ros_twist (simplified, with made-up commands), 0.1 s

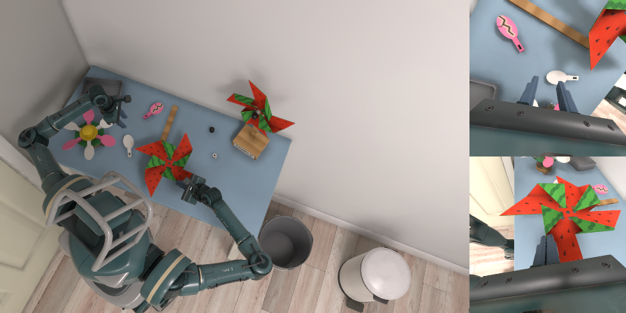R 374 15 99, -1 78 -62, 93 23 28, 1. L 437 374 132, 16 -23 -96, -80 -60 1, 37. Base. Camera 15 -376 1612, 36 17 -92, 59 -80 8

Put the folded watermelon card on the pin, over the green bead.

right_twist: {linear: {x: -0.020, y: 0.198, z: -0.022}, angular: {x: 0.02, y: 0.00, z: 0.46}}
right_gripper: {position: 0.000}
left_twist: {linear: {x: 0.037, y: 0.188, z: 0.004}, angular: {x: 0.06, y: -0.04, z: 0.04}}
left_gripper: {position: 0.037}
cmd_vel: {linear: {x: 0.000, y: 0.000}, angular: {z: 0.00}}
